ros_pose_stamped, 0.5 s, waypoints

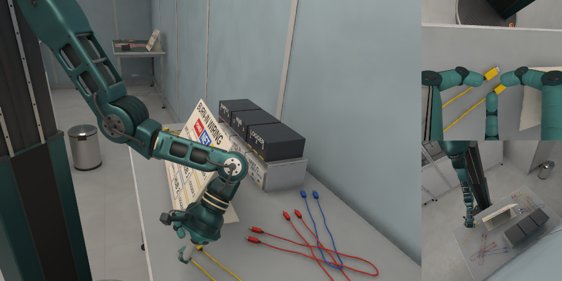R 405 28 61, -44 9 -89, -17 97 18, 28, tips 0 -22 136, 19 11 137, -19 11 137. Base. Camera 659 -443 596, -35 83 -42, 91 40 3
pose: {position: {x: 0.4045, y: 0.0279, z: 0.0608}, orientation: {x: 0.105, y: -0.968, z: -0.069, w: 0.219}}
gripper: {position: 0.0281}
thumb: {thumb_x: 0.0000, thumb_y: -0.0223, thumb_z: 0.1362}
index: {index_x: 0.0194, index_y: 0.0112, index_z: 0.1366}
middle: {middle_x: -0.0194, middle_y: 0.0112, middle_z: 0.1366}
base: {forward: 0.0000, left: 0.0000, turn_left: 0.000}

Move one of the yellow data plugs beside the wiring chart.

pose: {position: {x: 0.4224, y: 0.0311, z: 0.0335}, orientation: {x: 0.118, y: -0.971, z: -0.079, w: 0.191}}
gripper: {position: 0.0283}
thumb: {thumb_x: 0.0000, thumb_y: -0.0232, thumb_z: 0.1368}
index: {index_x: 0.0193, index_y: 0.0119, index_z: 0.1367}
middle: {middle_x: -0.0193, middle_y: 0.0109, middle_z: 0.1367}
base: {forward: 0.0000, left: 0.0000, turn_left: -0.001}
